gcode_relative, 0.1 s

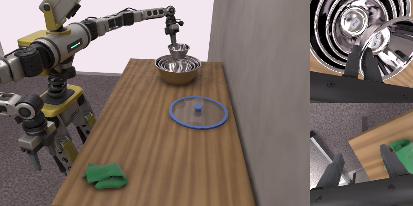R 232 -448 157, 0 0 -100, 4 100 0, 64. L 408 638 211, 26 -31 -91, 58 -70 40, 10. Base. Camera 771 -956 767, -25 82 -52, 96 29 0

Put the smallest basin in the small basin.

T2 G91 G1 X0.3 Y-0.8 Z-15.1 A0.5 B0.1 C0.0 S0.0
